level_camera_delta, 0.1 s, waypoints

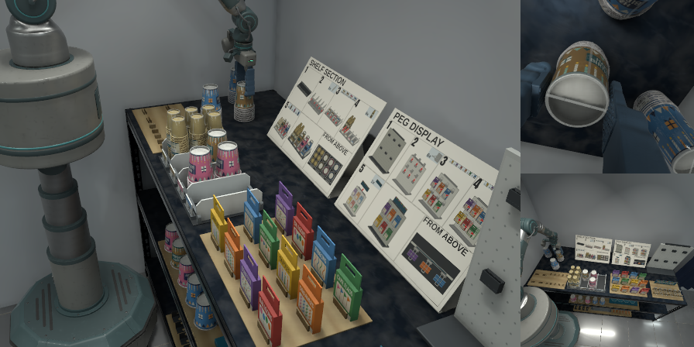R -57 637 1697, -6 99 10, -50 -11 86, 58. Base. Camera 746, 1 51 86, 100 -2 0

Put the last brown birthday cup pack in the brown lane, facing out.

R500499500500500500497 B500501500
